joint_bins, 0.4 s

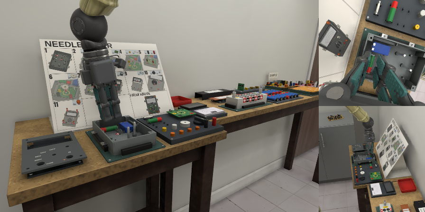R joints 140 -10 7 103 -8 -42 126, 725 -119 51, -5 -17 -98, -96 30 0, 17. Torso joints 537. Camera 268 216 219, 61 -75 -26, -77 -64 2

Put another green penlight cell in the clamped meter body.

131 129 129 128 128 126 128 38 128
